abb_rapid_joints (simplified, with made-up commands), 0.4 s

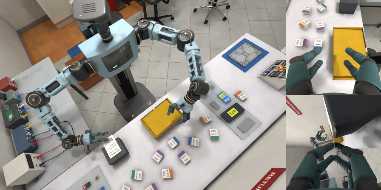R joints 95 98 -131 96 7 63 -114, 406 -345 87, 47 88 -11, -26 1 -97, 0, tips 18 -4 131, 19 8 131, -19 7 131, -19 -4 131. L joints 94 28 -94 65 -55 67 -148, 591 41 153, 2 -62 -79, -100 -3 0, 57, tips 19 37 131, 19 -37 131, -19 -36 131, -19 36 131. Torso joints 675. Base. Camera 741 -168 962, -42 17 -89, 59 79 -13
T_ROB_R: MoveAbsJ [95.1,97.9,-131.2,96.2,6.5,63.2,-113.6], v10, fine, tool0;
T_ROB_R: g_MoveTo 0.0;
T_ROB_R: Set_thumb [18.4,-4.3,130.7];
T_ROB_R: Set_index [18.6,7.9,130.7];
T_ROB_R: Set_middle [-18.6,6.9,130.6];
T_ROB_R: Set_ring [-18.6,-4.4,130.9];
T_ROB_L: MoveAbsJ [93.6,27.9,-93.7,65.3,-54.6,66.6,-148.2], v10, fine, tool0;
T_ROB_L: g_MoveTo 56.9;
T_ROB_L: Set_thumb [18.6,36.6,131.2];
T_ROB_L: Set_index [18.6,-36.5,131.1];
T_ROB_L: Set_middle [-18.6,-36.2,131.3];
T_ROB_L: Set_ring [-18.6,35.6,131.2];
Set_torso [675.2];
Set_base [0.0,0.0,0.0];

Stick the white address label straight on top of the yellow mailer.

T_ROB_R: MoveAbsJ [89.4,97.9,-124.9,96.6,6.3,63.0,-111.5], v80, fine, tool0;
T_ROB_R: Set_thumb [18.4,3.1,127.1];
T_ROB_R: Set_index [18.6,-3.3,125.2];
T_ROB_R: Set_middle [-18.6,-3.4,125.5];
T_ROB_R: Set_ring [-18.6,6.9,125.0];
T_ROB_L: MoveAbsJ [93.6,28.0,-93.7,65.4,-54.7,66.6,-148.1], v10, fine, tool0;
T_ROB_L: g_MoveTo 56.4;
T_ROB_L: Set_thumb [18.6,36.6,131.3];
T_ROB_L: Set_index [18.6,-36.4,131.2];
T_ROB_L: Set_middle [-18.6,-35.8,131.5];
T_ROB_L: Set_ring [-18.6,34.6,131.2];
